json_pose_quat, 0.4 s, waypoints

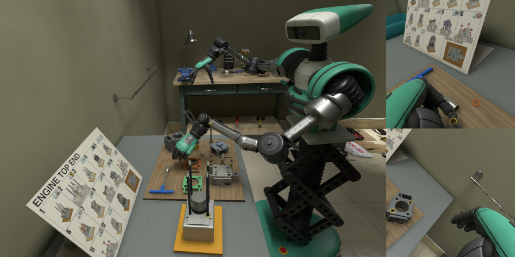R 511 -251 325, 1 1 -100, 99 16 1, 96, tips 15 -12 123, 21 106 124, 4 106 125, -13 107 122, -28 104 102. L 642 85 64, 43 -23 -87, -49 -87 0, 0, tips 16 -36 125, 16 -57 126, 6 -44 69, -10 -41 61, -21 -40 55. Base. Camera 506 966 646, 5 -89 -44, -100 -3 -4
{"right": {"position": [0.511, -0.251, 0.325], "rotation": [0.000, 0.647, 0.763, 0.004], "gripper": 0.096, "thumb": [0.015, -0.012, 0.123], "index": [0.021, 0.106, 0.124], "middle": [0.004, 0.106, 0.125], "ring": [-0.013, 0.107, 0.122], "little": [-0.028, 0.104, 0.102]}, "left": {"position": [0.642, 0.085, 0.064], "rotation": [0.062, 0.937, -0.243, 0.243], "gripper": 0.000, "thumb": [0.016, -0.036, 0.125], "index": [0.016, -0.057, 0.126], "middle": [0.006, -0.044, 0.069], "ring": [-0.010, -0.041, 0.061], "little": [-0.021, -0.040, 0.055]}, "base": [0.000, 0.000, 0.000]}

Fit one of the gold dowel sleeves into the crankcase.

{"right": {"position": [0.510, -0.251, 0.325]}, "left": {"position": [0.643, 0.086, 0.221], "rotation": [0.062, 0.937, -0.243, 0.244], "thumb": [0.017, -0.043, 0.123], "index": [0.017, -0.051, 0.124]}}
